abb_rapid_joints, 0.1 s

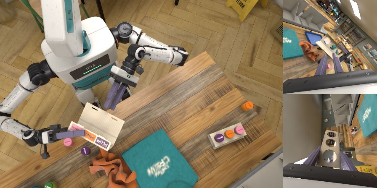R joints 16 68 -2 126 -31 29 46, 437 -146 315, 41 89 19, -18 28 -94, 72. L joints 80 38 -36 133 78 -72 -90, 394 -9 336, 49 -80 -34, -34 -54 77, 22. Torso joints 230. Base. Camera 667 -2 1220, -27 15 -95, 49 87 0
T_ROB_R: MoveAbsJ [15.9,68.1,-2.2,126.1,-30.8,29.2,46.4], vmax, fine, tool0;
T_ROB_R: g_MoveTo 72.1;
T_ROB_L: MoveAbsJ [80.3,37.8,-36.0,133.1,77.7,-72.4,-90.4], vmax, fine, tool0;
T_ROB_L: g_MoveTo 22.4;
Set_torso [230.2];
Set_base [0.0,0.0,0.0];

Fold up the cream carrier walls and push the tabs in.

T_ROB_R: MoveAbsJ [14.5,69.7,0.3,128.2,-29.7,28.0,47.5], vmax, fine, tool0;
T_ROB_R: g_MoveTo 62.5;
T_ROB_L: MoveAbsJ [78.8,36.3,-34.2,133.4,76.6,-74.2,-63.4], vmax, fine, tool0;
